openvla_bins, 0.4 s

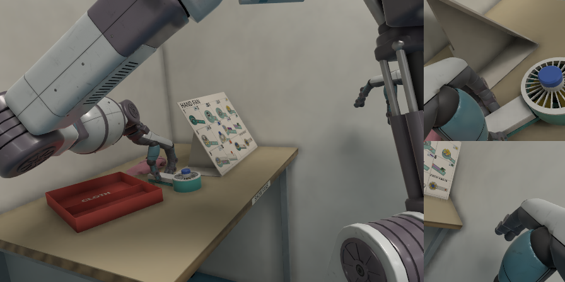R 562 -104 1094, -4 86 51, -38 -49 78, 119, tips 21 -14 152, 30 130 154, 6 130 154. L -166 113 1091, 9 97 23, -62 23 -75, 31, tips 22 -32 153, 29 -84 154, 6 -84 154. Base. Camera 358, -8 -97 -21

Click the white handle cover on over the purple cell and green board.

128 128 128 128 128 128 255 128 128 128 128 128 128 128 128 128 129 135 130 128 128 128 35 128 128 127 128 128 128 128 128 128 128 128 128
